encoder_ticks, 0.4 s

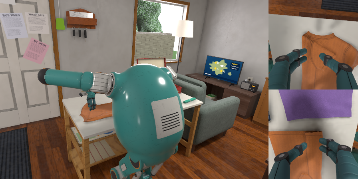R joints 68 60 -46 128 72 -100 -105, 393 -175 90, 2 1 -100, -100 0 -2, 32, tips 0 -25 145, 12 24 146, -12 24 146. L joints 94 70 -78 127 -99 79 80, 407 180 98, 3 1 -100, 100 1 3, 32, tips 0 25 145, 12 -24 146, -12 -24 146. Torso joints 406. Base. Camera -721 572 684, 77 -53 -34, -55 -83 6
2816,2728,1525,3503,2868,912,859,32,0,-25,145,12,24,146,-12,24,146,3122,2846,1161,3488,920,2945,2954,32,0,25,145,12,-24,146,-12,-24,146,406,0,0,2048

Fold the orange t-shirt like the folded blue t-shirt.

2869,2700,1524,3382,2893,906,782,32,0,-25,145,12,24,146,-12,24,146,3157,2768,1182,3320,976,2976,2859,33,0,25,145,12,-24,146,-12,-25,146,406,0,0,2048
